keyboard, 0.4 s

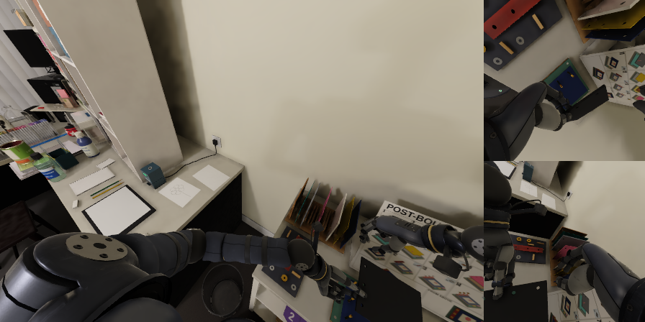R 388 500 214, -9 100 -1, -44 -3 90, 16, tips 15 31 124, 24 63 126, 6 62 125, -10 40 66, -21 39 60. L 335 584 114, 86 9 -50, -3 -97 -24, 0, tips 15 -39 124, 24 -54 125, 5 -53 124, -10 -43 56, -22 -41 51. Base. Camera 740, 0 64 77, 100 0 0

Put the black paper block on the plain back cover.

R> a3 f35 w2 i1 q7 l4 L> d9 f35 s8 k14 e7 l3
